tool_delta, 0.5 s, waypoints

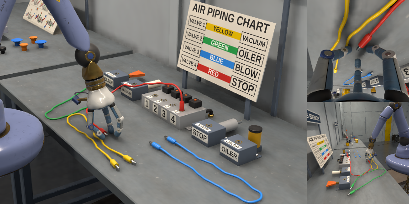R -127 695 1363, 24 96 -11, 82 -14 56, 38, tips 0 -25 146, 25 17 147, -23 13 147. Base. Camera 714, 1 40 92, 100 -1 0

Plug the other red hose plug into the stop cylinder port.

R525504493508500496499t500499501i501492500m500500500 B500500500
